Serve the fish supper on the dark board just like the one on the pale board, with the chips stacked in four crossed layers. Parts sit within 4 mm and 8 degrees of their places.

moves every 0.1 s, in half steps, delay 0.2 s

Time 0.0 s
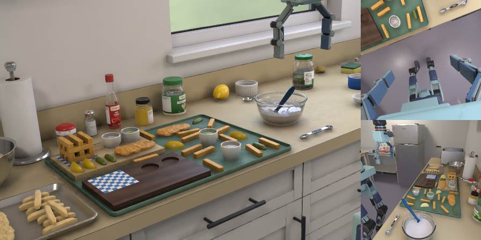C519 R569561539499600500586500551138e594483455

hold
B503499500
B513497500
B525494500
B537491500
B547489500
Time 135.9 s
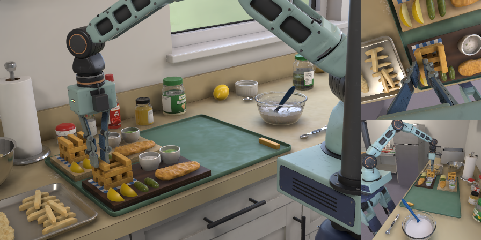C519 R444615523499600500582501558015e521510496

hold
hold
R500498500
R500484500
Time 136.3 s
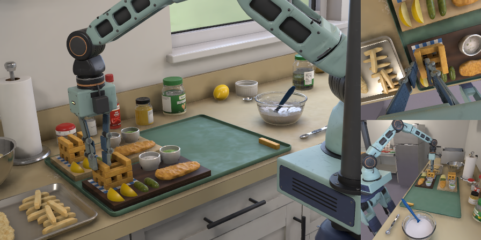C519 R444615523499600500582501558023e520510496

R504468502500500500540
R522458511500508500540
R543460522500518500540
R565474533499526498540
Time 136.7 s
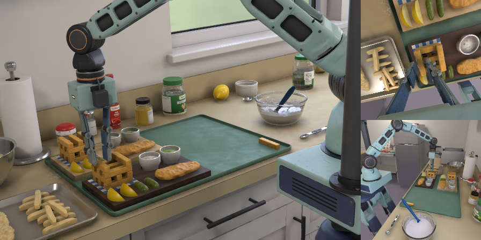C519 R444612523499600500582501558026e522508496

R579490542499532498535
R585498545500536500500
R587500546502536499500
R587500546500536497500
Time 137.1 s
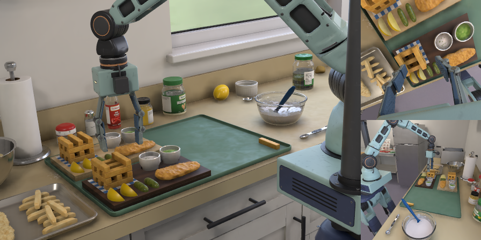C519 R460606531499600499592501539084e531500497

R585500545499536498500e537474501
R586500544499536498500
R585500542502534499500
R587500546502534499500
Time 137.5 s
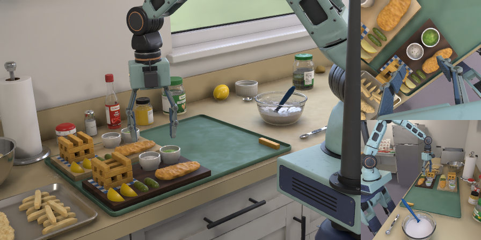C519 R479606541499600499599501511085e541493498

R585500545499536498500
R585500545499536498500
R583500544500534497500
R586500544500536497500
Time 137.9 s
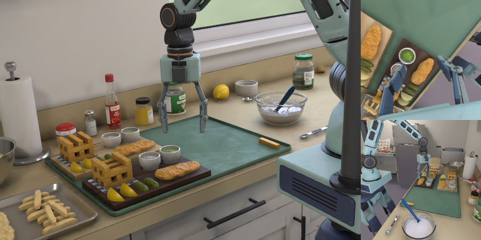C519 R498606551499600499599501484085e549488500

R587498546502536499500
R587500546500536500500
R587500546499536498500
R585504545500534497500
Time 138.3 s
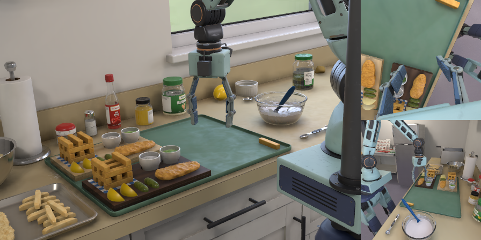C519 R517606561499600500591501458085e557485503

R586508544500534497500
R586514544500536500500e498504517
R586522547502536499500
R582536542500534497500
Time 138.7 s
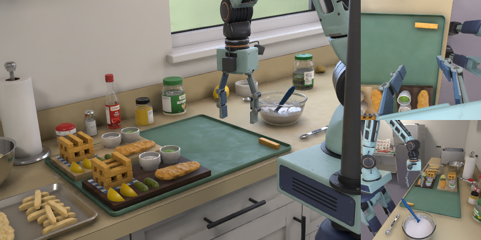C519 R536607571499600499576500436085e561484506

R574548538499530498500
R554556529502522499500
R534556517502514499500
R516546508
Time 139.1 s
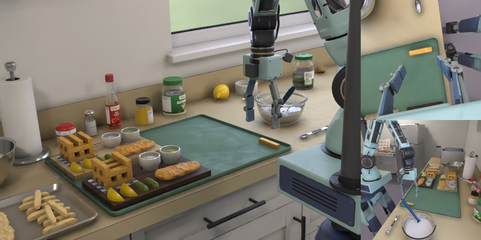C519 R553616580499600499558500419085e557487514

R507534505502502499500
R501518502
R500506497
hold
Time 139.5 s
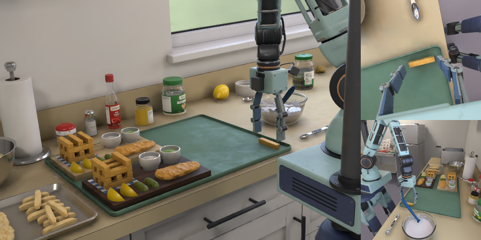C519 R556626582500600500554500416085e552491522

hold
R498512501500500500503
R500522500
R501524502
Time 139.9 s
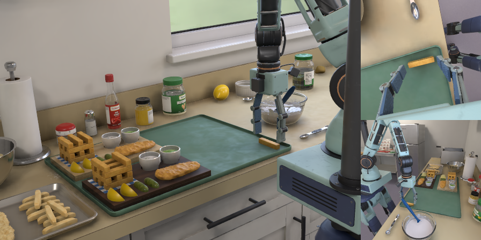C519 R556626582500600500554500416085e552492522

R500520500
R500512500
R500506500
hold
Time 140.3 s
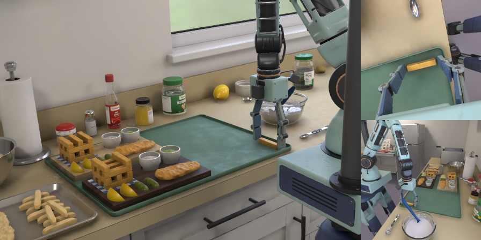C519 R556631582500600500554500416088e550494526

hold
R500500500500500500486
hold
hold
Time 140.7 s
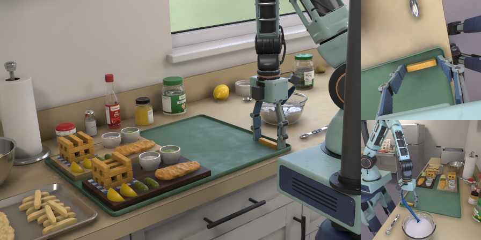C519 R556631582500600500554500416088e550494526

hold
R499496498
R499482498
R495464497
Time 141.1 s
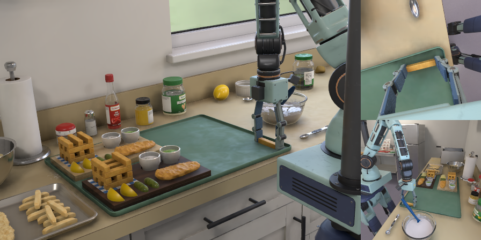C519 R556631582500600500554500416075e550494526

R480442491
R462428481
R441430470
R423442461
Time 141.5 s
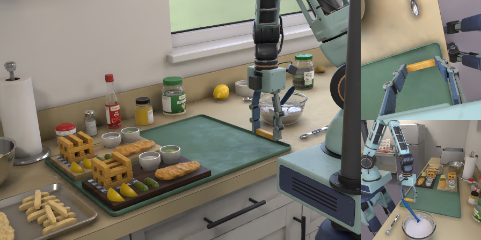C519 R553622580500600500554500416075e553491520

R411458456
R407472454
R403484452500498500500e484502464
R405490451e475506469
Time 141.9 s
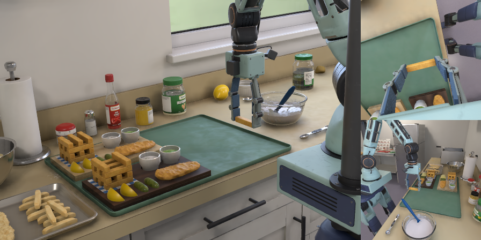C519 R536610572500600500554500416075e557486507

R403496449e473508473
R403498449e469512476
R402500450498498501500e466516476
R405500451e463518476
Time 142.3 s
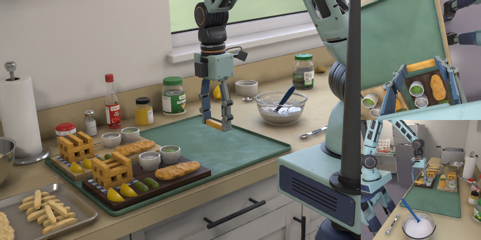C519 R515608561500600500555500416075e552487500

R403502449500498503500
R402500450
R402500450
R403500452
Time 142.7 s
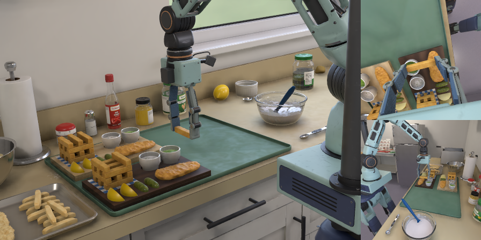C519 R493608549500600500556500417075e544491494

R405500451498498501500
R403500449
R403502452501498502500
R409502453
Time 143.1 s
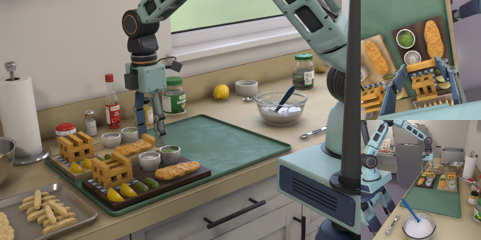C519 R475608540500600500557500418075e534497490

R419508460e456542484
R437518469
R463526483
R488526494
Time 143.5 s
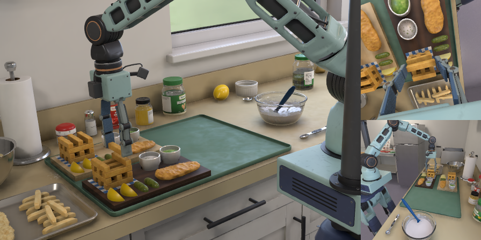C519 R453609529500600500557500418075e524506486

R500516500
hold
hold
hold
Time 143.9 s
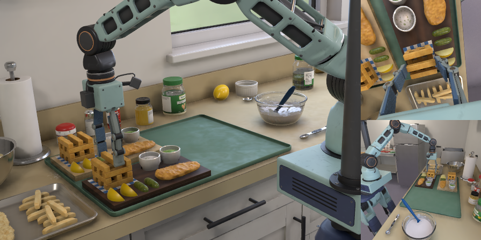C519 R450614527500600500557500418075e520511485

R501506502500498500500
R501512502
R500512500
R498506501500500500508
R500502500
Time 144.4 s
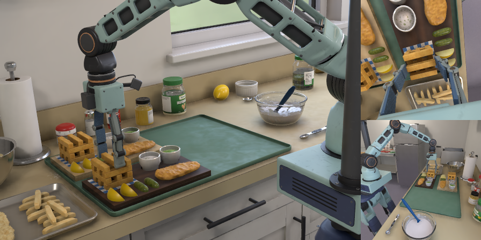C519 R450615527500600500558500419075e520511486

hold
hold
R500498500500500500517
R500486500
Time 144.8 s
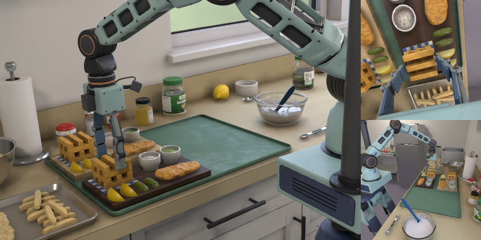C519 R450616527500600500558500418083e520511486

R500468500
R503446500
R507430499500496500500
R515416496500492500500
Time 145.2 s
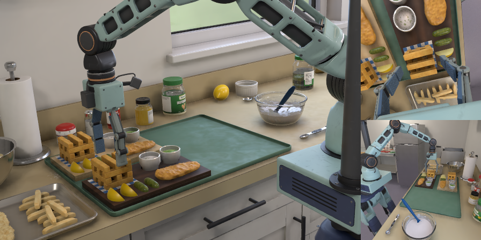C519 R450613527499600500558500419100e521510486

R525414493500488500500
R541436488499478498500
R554464485499472498500
R553486486499472498500
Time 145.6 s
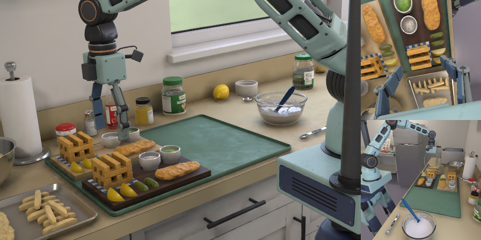C519 R453595526499600500562501422100e529502486

R544498488500478500500
R531506491502484499500
R519508492500490497500
R508506497499494498500
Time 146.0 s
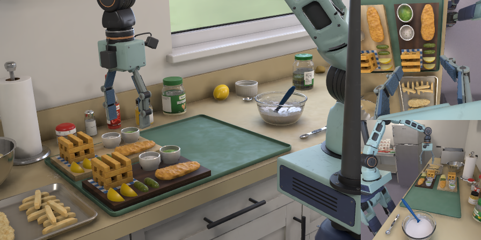C519 R464591523499600500576501435100e540494486

R503504500
hold
hold
hold
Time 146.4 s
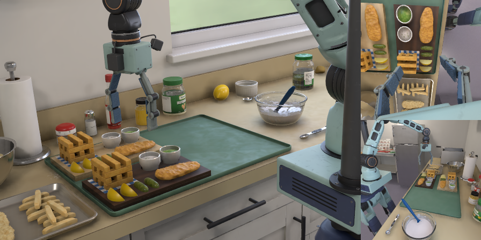C519 R467592522499600499580500440100e541493486

hold
hold
hold
hold
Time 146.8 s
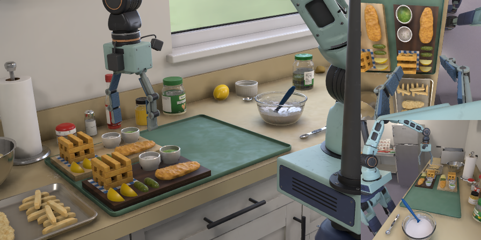C519 R467592522500600499580500440100e541493486

hold
hold
hold
hold
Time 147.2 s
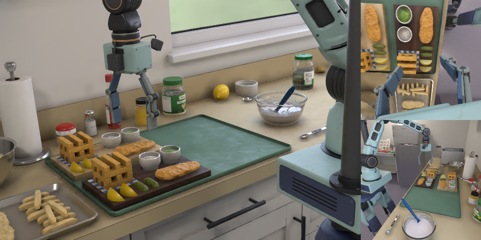C519 R467592522500600499580500440100e541493486

done
